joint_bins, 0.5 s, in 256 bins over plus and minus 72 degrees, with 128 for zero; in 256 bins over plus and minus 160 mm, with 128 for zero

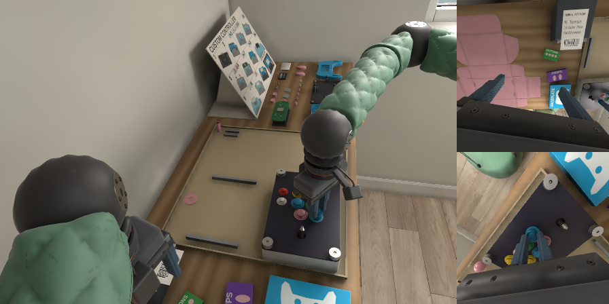R joints 88 30 -86 117 -91 93 -74, 633 15 885, 0 0 -100, 34 94 0, 18. L joints 107 62 -93 104 101 -99 43, 742 394 1043, 0 0 -100, 0 -100 0, 110. Torso joints 536. Base. Camera 514 461 1447, 46 -61 -65, -84 -52 -11

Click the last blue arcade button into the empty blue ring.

127 128 127 128 127 128 128 0 128 128 128 128 128 128 128 255 128 128 128 128
